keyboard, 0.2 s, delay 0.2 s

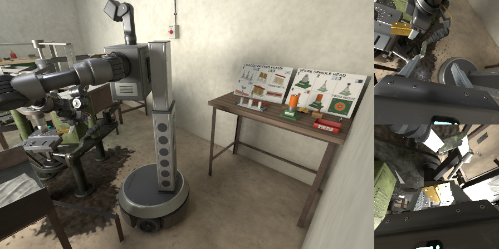R -803 619 1170, -45 88 -16, 35 1 -94, 61. L -655 506 1037, -13 74 66, 98 0 20, 78. Base. Camera 1330, 0 44 90, 100 0 0

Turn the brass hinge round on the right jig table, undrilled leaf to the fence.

R> d12 r7 s3 q8 x5
